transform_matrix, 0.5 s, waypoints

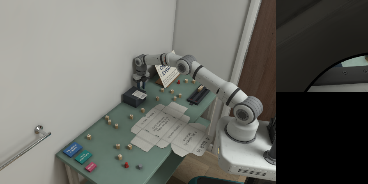R 679 -407 48, -1 1 -100, -74 -67 0, 31. Base. Camera 415 1089 1123, 15 -79 -59, -98 -19 1
matrix: 0.667 -0.745 -0.008 0.679 -0.745 -0.667 0.012 -0.407 -0.015 -0.002 -1.000 0.048; gripper: 0.031
base: 0.000 0.000 0.000

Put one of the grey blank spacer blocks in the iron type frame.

matrix: 0.667 -0.745 -0.008 0.680 -0.745 -0.667 0.012 -0.408 -0.014 -0.002 -1.000 0.028
